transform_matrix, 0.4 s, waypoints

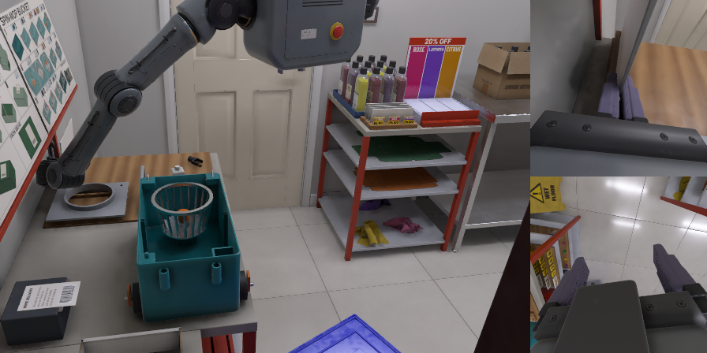R 502 -329 260, 0 0 -100, 0 -100 0, 94. L 378 642 68, 87 -29 -40, -34 -94 -7, 8. Base. Camera -1096 803 795, 74 -47 -48, -52 -85 4
right matrix: 1.000 -0.001 -0.001 0.502 -0.001 -1.000 0.000 -0.329 -0.001 0.000 -1.000 0.260; gripper: 0.094
left matrix: 0.358 -0.339 0.870 0.378 -0.193 -0.938 -0.286 0.642 0.913 -0.066 -0.402 0.068; gripper: 0.008
base: 0.000 0.000 0.000

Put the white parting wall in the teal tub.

left matrix: 0.358 -0.339 0.870 0.378 -0.193 -0.939 -0.286 0.640 0.914 -0.065 -0.401 0.085; gripper: 0.000
